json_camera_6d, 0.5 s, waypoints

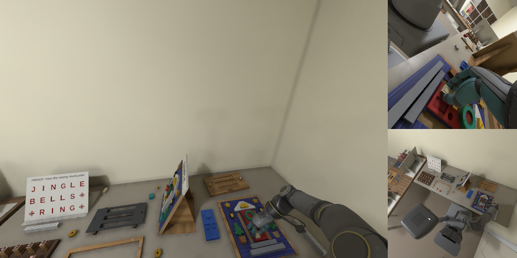R 261 433 539, 0 91 42, -99 4 -10, 13, tips 13 26 104, 20 52 105, 5 52 105. Base. Camera 643, 0 -92 -39
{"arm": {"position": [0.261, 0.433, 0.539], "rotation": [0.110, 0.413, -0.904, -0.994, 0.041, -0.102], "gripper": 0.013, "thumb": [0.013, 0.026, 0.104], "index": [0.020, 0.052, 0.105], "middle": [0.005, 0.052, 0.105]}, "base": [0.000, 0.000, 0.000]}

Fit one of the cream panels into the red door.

{"arm": {"position": [0.261, 0.433, 0.540], "rotation": [0.110, 0.413, -0.904, -0.994, 0.041, -0.102], "gripper": 0.019, "thumb": [0.013, 0.023, 0.104], "index": [0.020, 0.055, 0.105], "middle": [0.005, 0.055, 0.105]}, "base": [0.000, 0.000, 0.000]}
